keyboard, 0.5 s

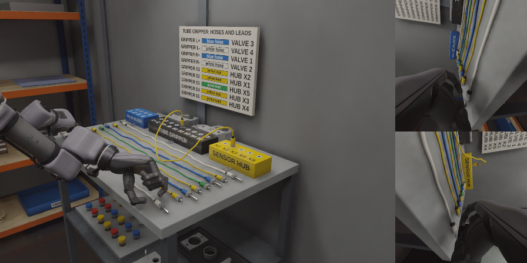R -102 404 676, 49 66 -57, 82 -14 55, 19, tips 16 23 108, 23 69 109, 5 44 74, -11 40 66, -27 38 59. L -529 404 1175, -48 66 58, -69 13 -71, 19, tips 15 -22 108, 23 -69 109, 5 -43 74, -11 -40 66, -27 -37 59. Base. Camera 1309, 0 32 95, 100 -1 0

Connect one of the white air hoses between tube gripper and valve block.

R> d10 f2 w4 i3 e2 l3 x6 thumb 0 4 -1 index -1 -4 0 middle 0 -1 -1 little 0 -1 0 L> d7 f1 w9 i3 q2 l3 x7 thumb 0 -6 0 index 0 4 -1 ring 0 0 1 little 0 0 1
